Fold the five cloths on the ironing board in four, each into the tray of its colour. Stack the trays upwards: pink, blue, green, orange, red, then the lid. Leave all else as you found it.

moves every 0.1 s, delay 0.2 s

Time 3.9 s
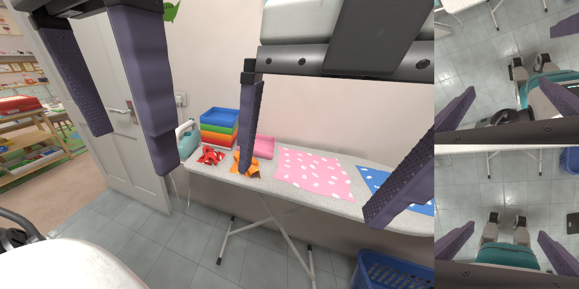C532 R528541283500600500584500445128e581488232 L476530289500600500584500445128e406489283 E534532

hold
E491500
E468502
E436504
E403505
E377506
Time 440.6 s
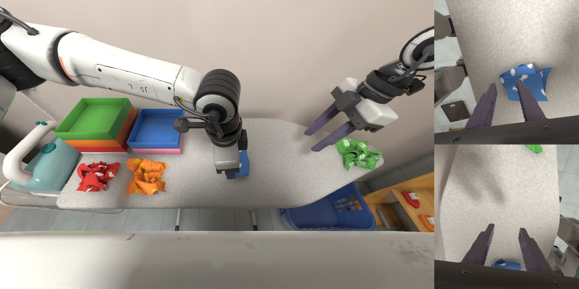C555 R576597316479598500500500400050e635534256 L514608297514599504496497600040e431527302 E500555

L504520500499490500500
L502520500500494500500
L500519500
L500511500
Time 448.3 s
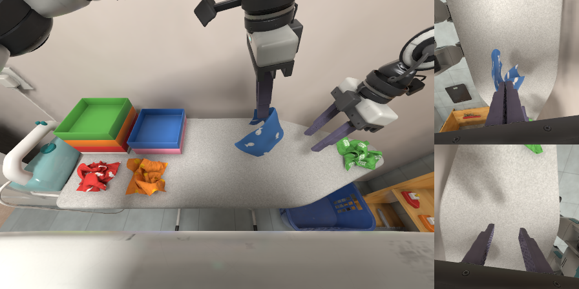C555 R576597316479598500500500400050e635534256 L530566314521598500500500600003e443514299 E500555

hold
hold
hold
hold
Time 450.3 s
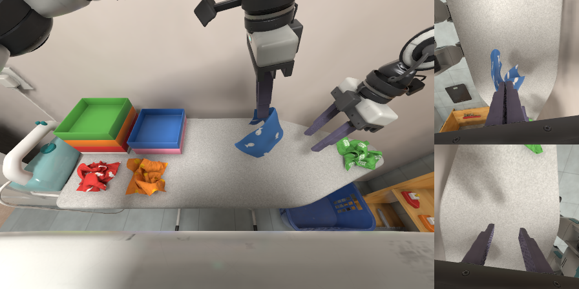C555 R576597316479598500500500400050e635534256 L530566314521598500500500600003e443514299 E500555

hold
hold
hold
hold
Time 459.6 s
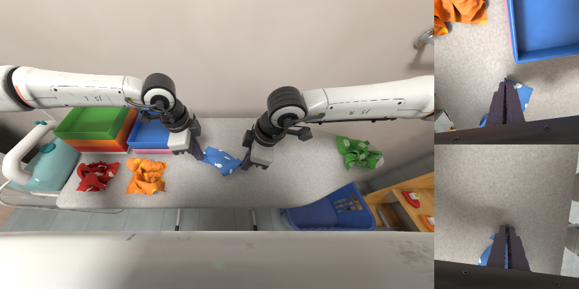C555 R527619306487599503478500402006e608537291 L488618314521598501499500600003e403537293 E500555

hold
hold
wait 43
R502490500 L500492500
R503480501 L500484500
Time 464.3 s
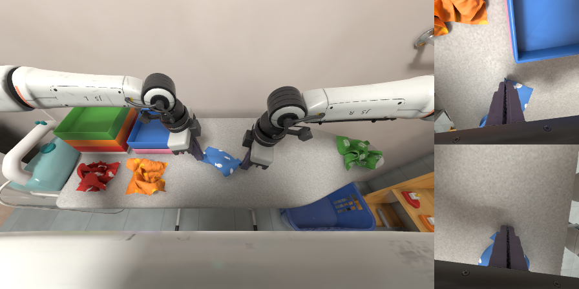C555 R527619306487599503478500402003e608537291 L488618314521598501499500600003e403537293 E500555

R503475502500498502500 L501479501500502500500
R504475505500495503500 L501477501499504501500
R505474510501493504500 L502475503499506501500
R505473514501493504500 L503474505500507500500
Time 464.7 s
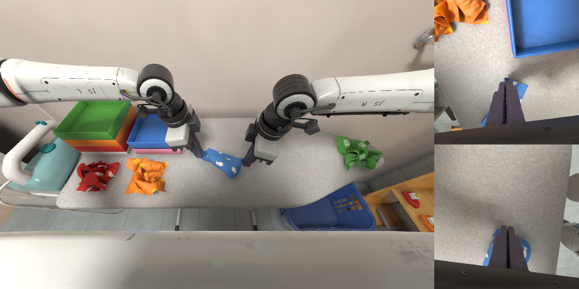C555 R528611307485599503480500402003e611533288 L488611314521598500501500600003e403533293 E500555

R505472516500494503500 L503473507500504500500
R504471517500495502500 L503472508
R504471517500496501500e499488499 L502471511500499500500
R504471517500496500500e496486501 L502470512500497500500
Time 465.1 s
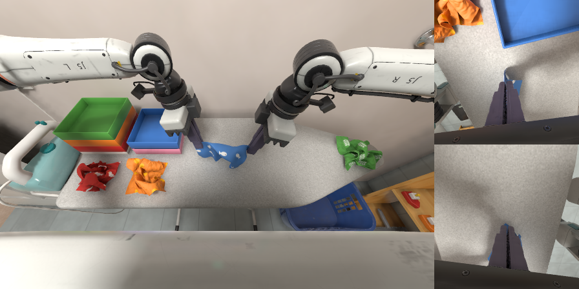C555 R530599313479598502490500401003e614530285 L489599317521598498508500600003e405528293 E500555

R503471519500496500500 L502470514500497500500
R503472520500497500500 L502472515500497500500
R503473520500497500500 L502473516500497500500
R504474520501497499500 L502475517500497501500
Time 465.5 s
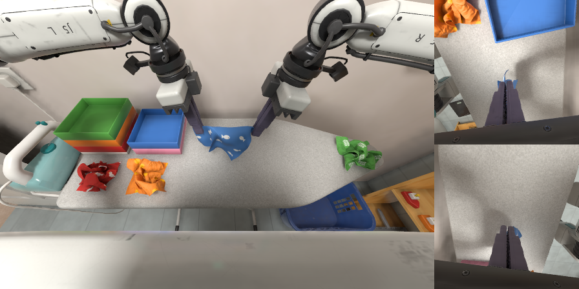C555 R531585322478598500496500400003e612525286 L490585323521598499504500600003e408523293 E500555

R504477521501497499500 L502477518500497500500
R503480522 L502479519
R502482522 L502481521
R503483522500500500500 L502484522
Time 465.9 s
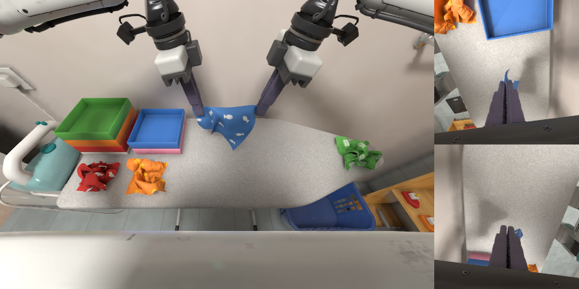C555 R533574331479598500500500400003e607522288 L491574331521598499500501600003e412519295 E500555

R503486522 L502486523
R502489520 L502488521
R501493512 L501493513
hold
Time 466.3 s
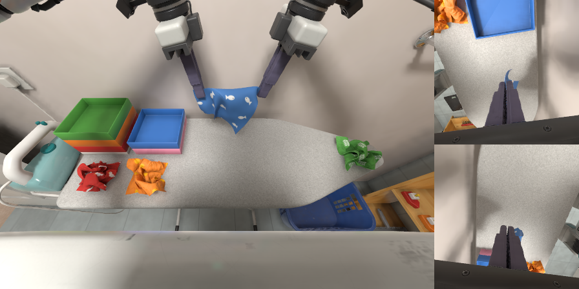C555 R534568340479598500500500400003e602519291 L492568340521598499500501600003e419517297 E500555

hold
hold
hold
hold
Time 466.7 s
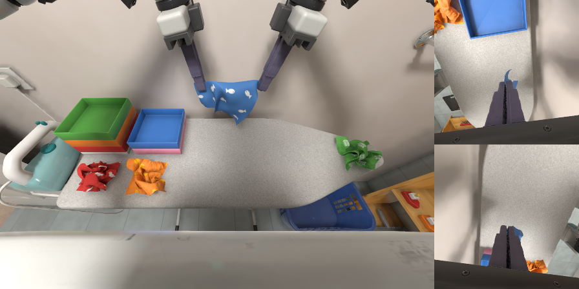C555 R534567341479598500500500400003e601519291 L492567341521598500500500600003e420517297 E500555

hold
hold
hold
hold
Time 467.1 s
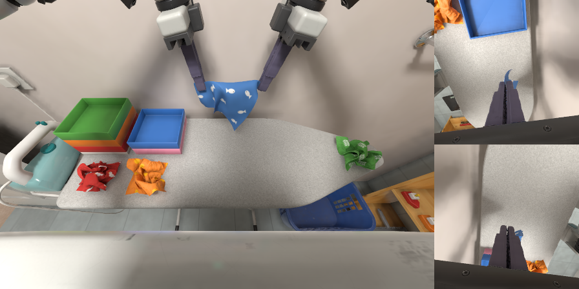C555 R534567341479598500500500400003e601519291 L492567341521598500500500600003e420517297 E500555

hold
hold
hold
hold
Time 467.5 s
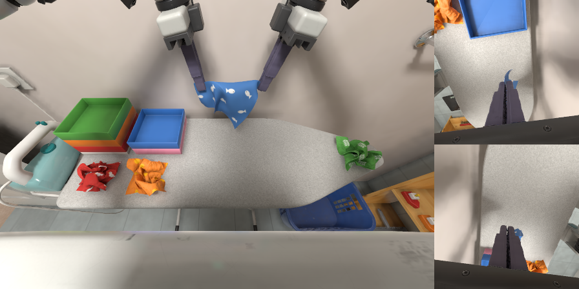C555 R534567341479598500500500400003e601519291 L492567341521598500500500600003e420517297 E500555

R500508501 L499508500
R500515501 L499515500
R500519500 L499519500501499500500
R500519499 L499519499
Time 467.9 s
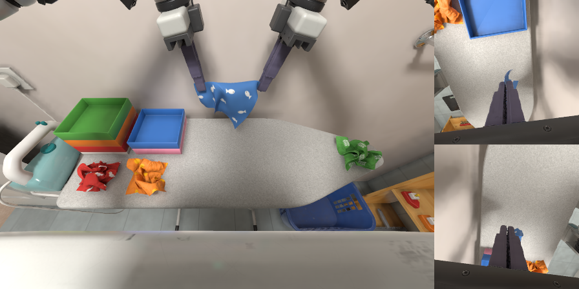C555 R534569342479598500500500400003e602521292 L492570341521598500500500600003e419519297 E500555

R500519498e505505498 L499518497
R500518497 L499518496
R500518493 L500518493e494505499
R500518488 L500518488e493503498
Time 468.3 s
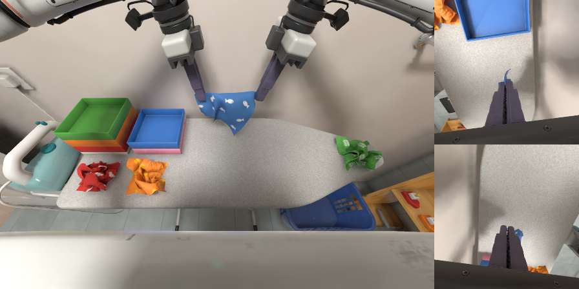C555 R534579341479598500500500400003e604523291 L491579340521598501499499600003e416522297 E500555

R500517484 L500517484
R500517481 L500517482
R500517481 L500517481
R501518481 L500518481
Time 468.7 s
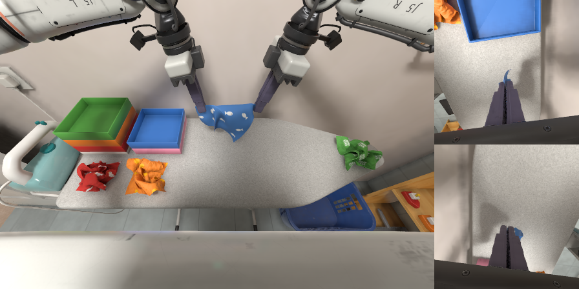C555 R534586334479598500500500400003e608526289 L492586334521598501499499600003e412524296 E500555

R500518482 L500518482
R500518483 L500518483
R500518483 L500519483
R500519483 L500519482
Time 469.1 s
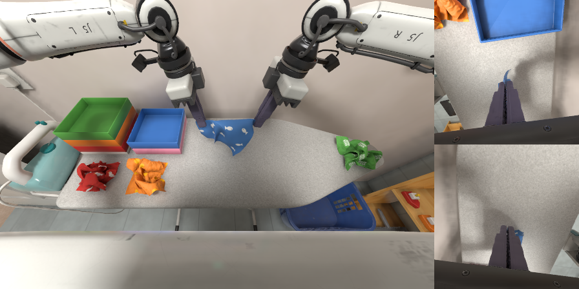C555 R534593327479598500500500400003e612530287 L492593327521598501499499600003e409527295 E500555

R500519482 L500518483
R500518482 L500518483
R500517483 L500518482
R500517483 L499517482
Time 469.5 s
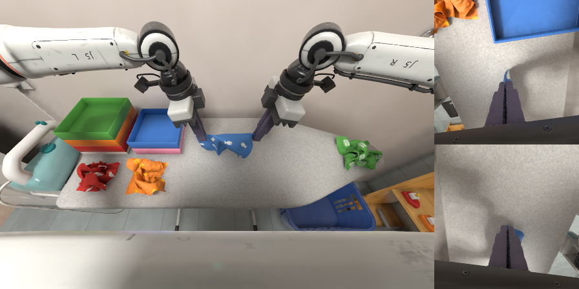C555 R534601320479598500500500400003e615533284 L492601319521598501499499600003e407530294 E500555

R500518483e505505496 L500517483
R500518483e503504497 L500518484
R500517483 L500517484
R500515483 L500516483
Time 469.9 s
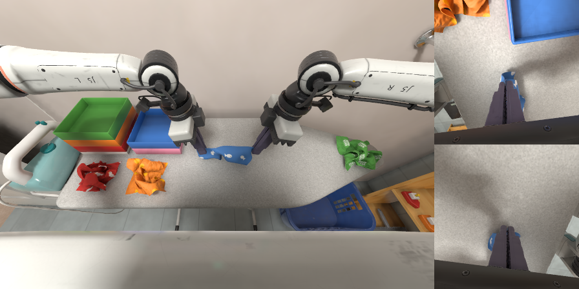C555 R534610312479598500500500400003e617536283 L492609312521598501499499600003e405534294 E500555

R500513483 L500513483
R500511484 L500511483
R500509483 L500509483
R500508482 L500508483
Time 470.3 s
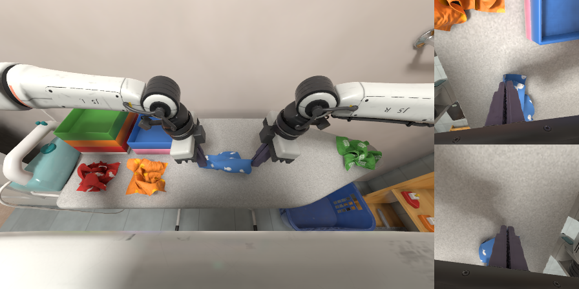C555 R534616305479598500500500400003e619539281 L492616304521598501499499600003e404536294 E500555

R500506483 L500507483e500499500
R500505485e503500498 L500505484
R500502491 L500502491
R500500497 L500500497
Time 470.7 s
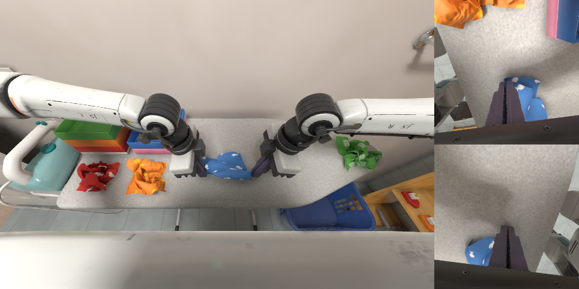C555 R534619297479598500500500400003e620539280 L492619297521598501499499600003e404536294 E500555

hold
hold
R500500500500500500533
hold
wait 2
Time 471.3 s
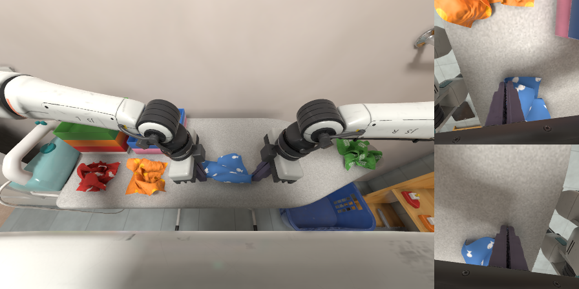C555 R534619296479598500500500400003e620540280 L492619295521598501499500600003e404536294 E500555

hold
hold
hold
hold
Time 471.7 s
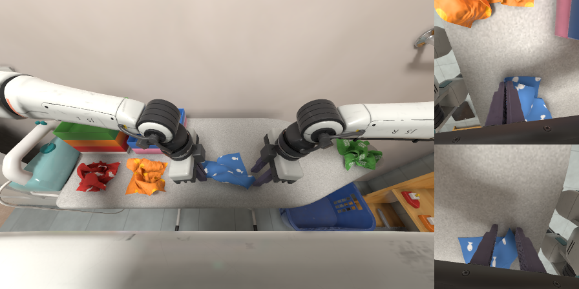C555 R534619296479598500500500400036e620540280 L492619295521598501499500600003e404536294 E500555

R502489500500500500507
R503478500500499500511
R502475502500496500500
R501478506500492500510
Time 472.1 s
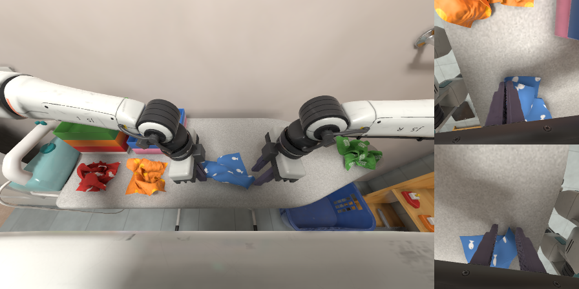C555 R535613296479598500502500400047e621537279 L492619295521598501499500600003e404536294 E500555

R501481515500489500500
R500484523500487500500
R499488529500487500500
R500492529500489500500
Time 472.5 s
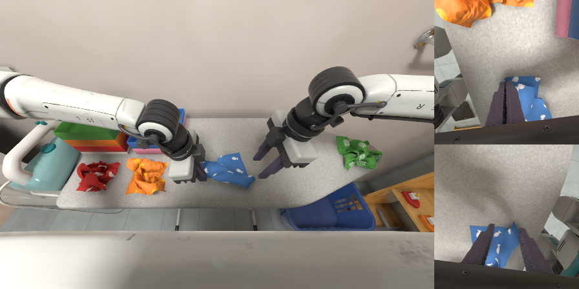C555 R535606302479598497516500401049e620534280 L492619295521598501499500600003e404536294 E500555

R500496519500494500500
hold
hold
hold
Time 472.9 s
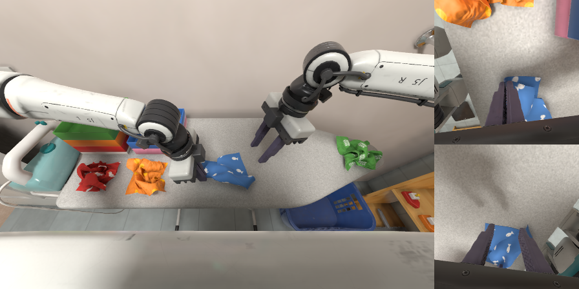C555 R535604310479598494526500404049e617534283 L492619295521598501499500600003e404536294 E500555

hold
hold
R489504498
R478508496499501501500
R475513496499502501500e484502514
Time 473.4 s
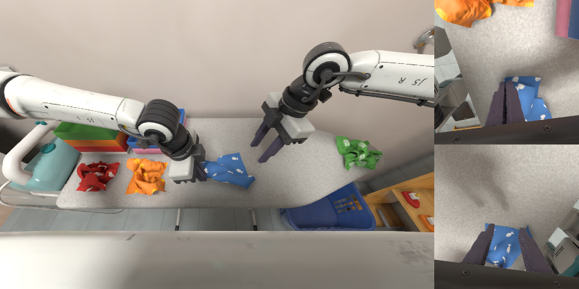C555 R533604310479598495526500403049e616534284 L492619295521598501499500600003e404536294 E500555

R478516496500502502497
R483518497500502502500
R489521497 L500500500
R494523498
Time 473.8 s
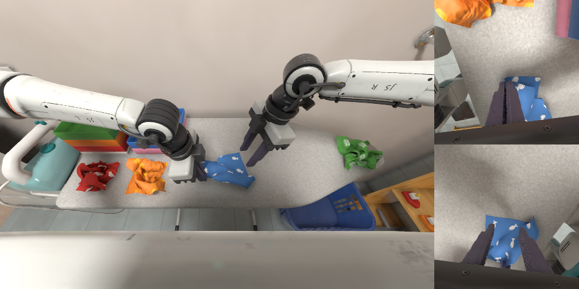C555 R525610308478597495524500403049e610536289 L492619295521598501499500600003e404536294 E500555

R497522499
R499514499
hold
hold
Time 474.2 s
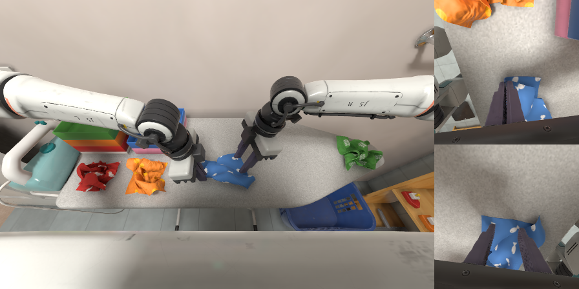C555 R522619307477597494523500403046e608541290 L492619295521598501499500600003e404536294 E500555

hold
R502500496
R503500491
R503501487500501501500
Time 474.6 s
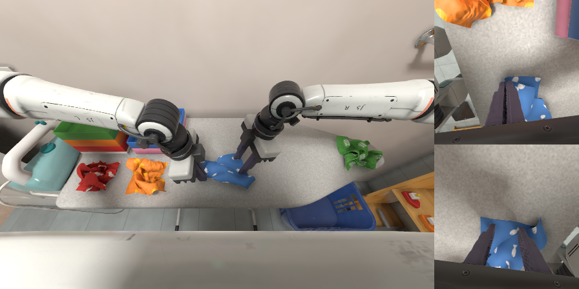C555 R523619306477597495523500403046e609541290 L492619295521598501499500600003e404536293 E500555

R503501486
R503501486
R503500486
R503500487
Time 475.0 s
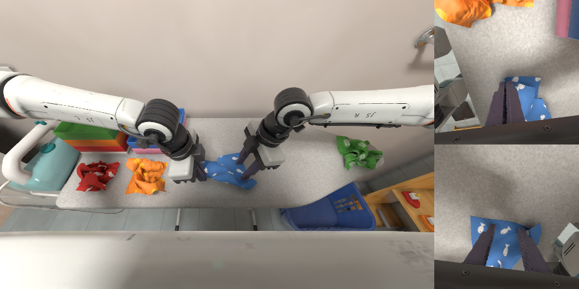C555 R524620301476597495522500402046e612541287 L492619295521598501499500600003e404536294 E500555

R502500489
R501500494
R501500498
hold
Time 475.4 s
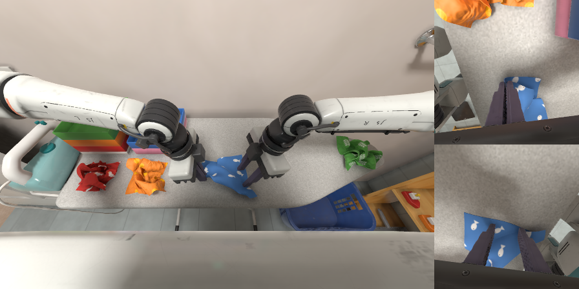C555 R525620296476597495522500402046e614541286 L492619295521598501499500600003e404536294 E500555

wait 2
R499501500
R499502500
hold
R500502500
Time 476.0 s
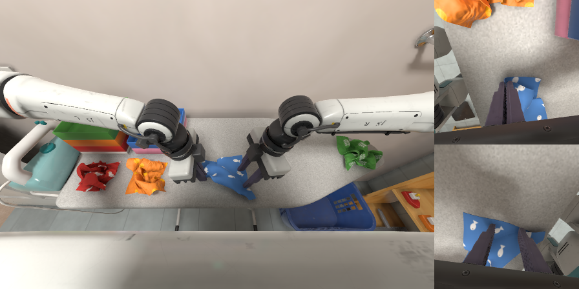C555 R525620296476597495522500402046e613541286 L492619295521598501499500600003e404536294 E500555

hold
hold
hold
hold
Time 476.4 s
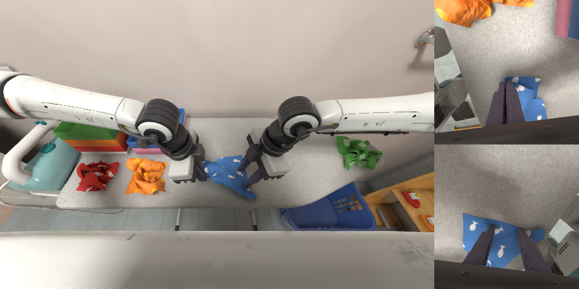C555 R525620296476597494522500402046e613541286 L492619295521598501499500600003e404536294 E500555

R499502500
hold
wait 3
L493500499
L487500499
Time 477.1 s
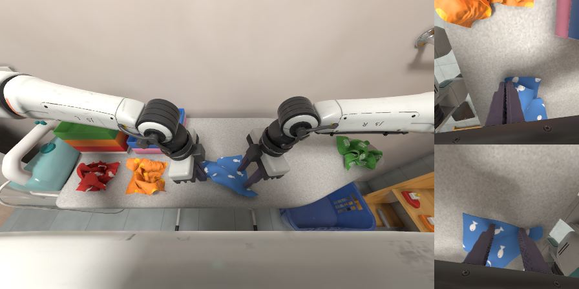C555 R525620296476597495522500402046e613542286 L492619295521598501499500600003e404536294 E500555

L484500499
L484500499
L484500498
L485500498
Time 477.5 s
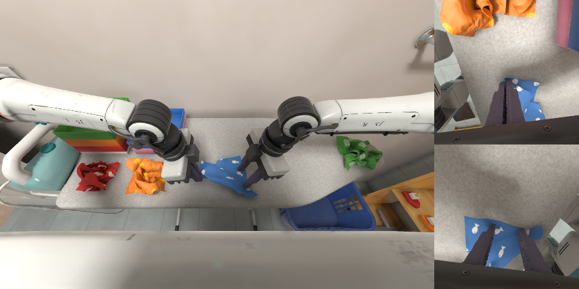C555 R524620296476597495522500402046e613542286 L486619295521598501499499600003e398536290 E500555

L491500499
hold
hold
hold
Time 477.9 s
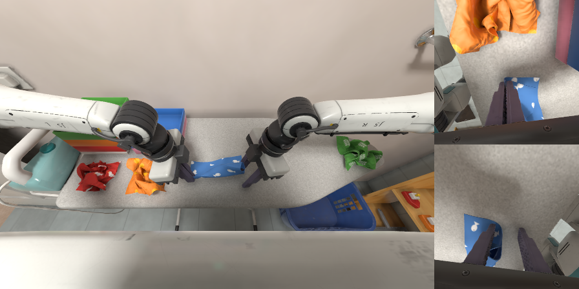C555 R524620296476597495522500402046e613542286 L482619294521598501499499600003e395536287 E500555

hold
hold
hold
hold
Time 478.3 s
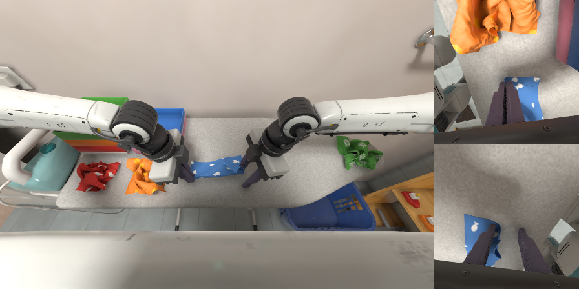C555 R524620296476597495522500402046e613542286 L482619294521598501499499600003e394536287 E500555

R501492501500502499500
R501485502500504498500
R500484505500505498500 L500500500
R499489507500506498500
R496494514500508498500
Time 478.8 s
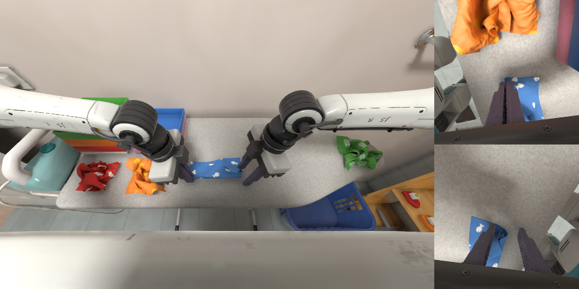C555 R525616297478597496517500402046e613539287 L482619294521598501499500600003e395536287 E500555

R494497519500509498500
R495500521500507499500
R497502520500504500500
R498505519500502500500
